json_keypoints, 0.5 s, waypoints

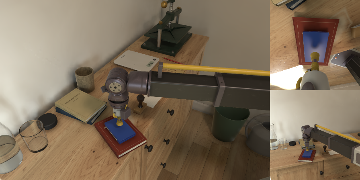R 811 -320 862, 0 0 -100, -82 -58 0, 40. Camera 917 245 1465, -22 -76 -61, -96 28 0
{"arm": {"points": [810.6, -320.4, 981.6, 835.2, -303.0, 861.6, 786.2, -337.6, 861.5]}}

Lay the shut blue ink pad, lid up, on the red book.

{"arm": {"points": [780.9, -290.7, 1064.4, 805.8, -273.7, 944.4, 756.3, -307.6, 944.3]}}
